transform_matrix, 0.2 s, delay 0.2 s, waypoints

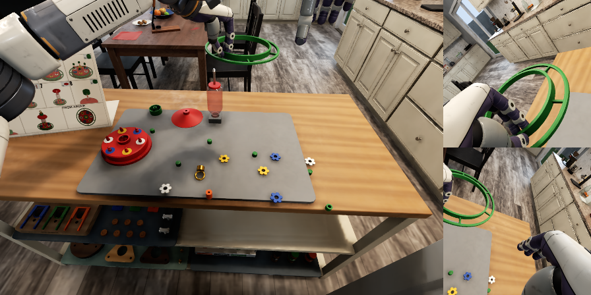R 500 -120 444, 0 0 -100, 91 -42 0, 96, tips 15 -12 123, 21 106 124, 4 106 125, -13 107 122, -28 104 102. L 689 22 330, 19 -16 -97, -74 63 -24, 1, tips 15 -37 124, 24 -53 126, 7 -54 125, -10 -43 56, -22 -41 51. Base. Head 2 46. Camera 131 3 543, 69 3 -72, 4 -100 0
right matrix: 0.419 0.908 0.000 0.500 0.908 -0.419 0.000 -0.120 0.000 0.000 -1.000 0.444; gripper: 0.096; thumb: 0.015 -0.012 0.123; index: 0.021 0.106 0.124; middle: 0.004 0.106 0.125; ring: -0.013 0.107 0.122; little: -0.028 0.104 0.102
left matrix: -0.652 -0.735 0.186 0.689 -0.758 0.633 -0.158 0.022 -0.001 -0.244 -0.970 0.330; gripper: 0.001; thumb: 0.015 -0.037 0.124; index: 0.024 -0.053 0.126; middle: 0.007 -0.054 0.125; ring: -0.010 -0.043 0.056; little: -0.022 -0.041 0.051
base: 0.000 0.000 0.000
head: 0.042 0.806

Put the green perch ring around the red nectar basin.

right matrix: 0.419 0.908 0.000 0.500 0.908 -0.419 -0.001 -0.120 -0.001 0.000 -1.000 0.444
left matrix: -0.633 -0.755 0.171 0.649 -0.774 0.617 -0.143 0.112 0.003 -0.223 -0.975 0.328; gripper: 0.000; thumb: 0.017 -0.056 0.117; index: 0.021 -0.043 0.122; middle: 0.006 -0.045 0.120; little: -0.021 -0.041 0.051
base: -0.001 0.000 0.000
